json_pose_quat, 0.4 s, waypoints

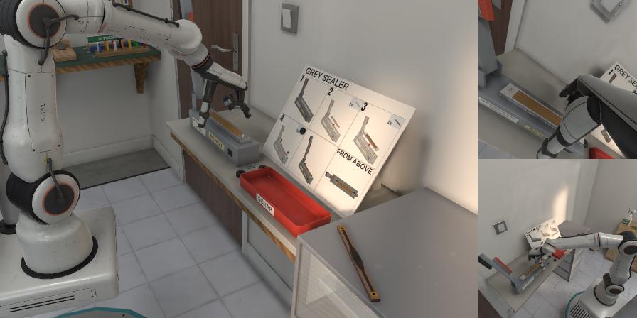R 555 318 104, 0 -1 -100, 98 21 0, 99, tips 21 -16 175, 22 146 177, 9 62 105, -14 57 94, -30 56 85. Base. Camera 255 -848 592, 25 85 -47, 96 -28 0
{"arm": {"position": [0.555, 0.318, 0.104], "rotation": [0.003, 0.627, 0.779, -0.002], "gripper": 0.099, "thumb": [0.021, -0.016, 0.175], "index": [0.022, 0.146, 0.177], "middle": [0.009, 0.062, 0.105], "ring": [-0.014, 0.057, 0.094], "little": [-0.030, 0.056, 0.085]}, "base": [0.000, 0.000, 0.000]}

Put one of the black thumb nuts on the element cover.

{"arm": {"position": [0.561, 0.301, 0.104], "rotation": [0.003, 0.628, 0.778, 0.002], "gripper": 0.078, "thumb": [0.022, -0.001, 0.176], "index": [0.021, 0.132, 0.178], "ring": [-0.014, 0.058, 0.094], "little": [-0.029, 0.056, 0.085]}}
